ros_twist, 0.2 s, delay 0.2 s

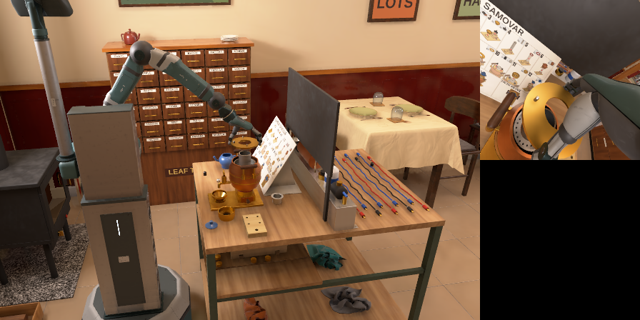R -28 -582 295, 2 -3 -100, -21 -98 3, 96, tips 16 -20 118, 21 114 120, 5 114 120. Base. Camera -1606 -315 974, 89 -14 -43, -16 -99 -1

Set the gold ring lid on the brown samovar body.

twist: {linear: {x: 0.003, y: -0.003, z: -0.010}, angular: {x: 0.00, y: 0.00, z: 0.00}}
gripper: {position: 0.096}
thumb: {thumb_x: 0.000, thumb_y: 0.000, thumb_z: 0.000}
index: {index_x: 0.000, index_y: 0.000, index_z: 0.000}
middle: {middle_x: 0.000, middle_y: 0.000, middle_z: 0.000}
cmd_vel: {linear: {x: 0.000, y: 0.000}, angular: {z: 0.00}}
